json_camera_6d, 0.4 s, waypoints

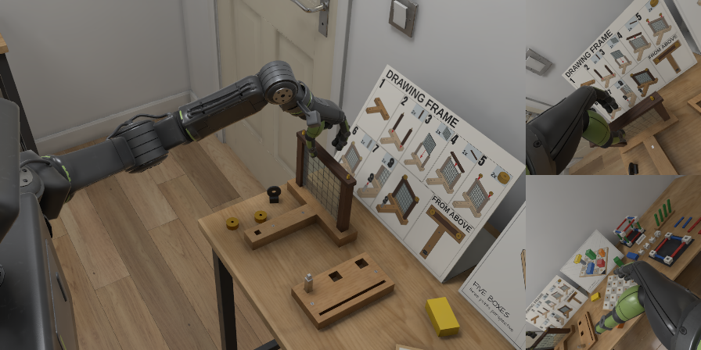R 173 286 726, 17 -35 92, 93 38 -3, 96, tips 15 -12 123, 21 106 124, 4 106 125, -13 107 122, -28 104 102. L 135 -59 1319, 3 72 69, -89 33 -31, 42, tips 15 -18 124, 24 -75 125, 6 -75 126, -10 -40 64, -22 -40 59. Base. Camera 1052, -1 -74 -68
{"right": {"position": [0.173, 0.286, 0.726], "rotation": [0.337, -0.858, -0.388, 0.925, 0.378, -0.031], "gripper": 0.096, "thumb": [0.015, -0.012, 0.123], "index": [0.021, 0.106, 0.124], "middle": [0.004, 0.106, 0.125], "ring": [-0.013, 0.107, 0.122], "little": [-0.028, 0.104, 0.102]}, "left": {"position": [0.135, -0.059, 1.319], "rotation": [0.454, 0.604, -0.655, -0.890, 0.334, -0.309], "gripper": 0.042, "thumb": [0.015, -0.018, 0.124], "index": [0.024, -0.075, 0.125], "middle": [0.006, -0.075, 0.126], "ring": [-0.010, -0.040, 0.064], "little": [-0.022, -0.040, 0.059]}, "base": [0.000, 0.000, 0.000]}

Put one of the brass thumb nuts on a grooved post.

{"right": {"position": [0.173, 0.286, 0.726], "rotation": [0.336, -0.858, -0.388, 0.926, 0.377, -0.032], "gripper": 0.096, "thumb": [0.015, -0.012, 0.123], "index": [0.021, 0.106, 0.124], "middle": [0.004, 0.106, 0.125], "ring": [-0.013, 0.107, 0.122], "little": [-0.028, 0.104, 0.102]}, "left": {"position": [0.075, -0.039, 1.283], "rotation": [0.455, 0.605, -0.653, -0.890, 0.338, -0.307], "gripper": 0.046, "thumb": [0.015, -0.016, 0.124], "index": [0.024, -0.077, 0.125], "middle": [0.006, -0.076, 0.126], "ring": [-0.010, -0.040, 0.066], "little": [-0.021, -0.040, 0.058]}, "base": [0.000, 0.000, 0.000]}
